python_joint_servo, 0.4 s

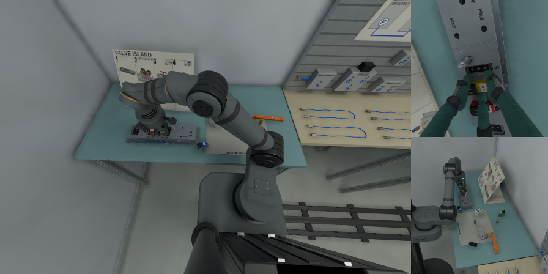R joints 12 -89 41 72 -34 75 -59, 376 403 52, 21 1 -98, -84 -50 -19, 30. Torso joints 683. Base. Camera 6 172 645, 49 2 -87, 4 -100 0
arm.servo_j([0.207, -1.552, 0.715, 1.262, -0.598, 1.312, -1.023])
arm.gripper.move(0.030)
torso.move(0.683)
base.move(0.000, 0.000, 0.000)

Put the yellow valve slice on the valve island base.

arm.servo_j([0.207, -1.552, 0.717, 1.263, -0.597, 1.309, -1.021])
arm.gripper.move(0.041)
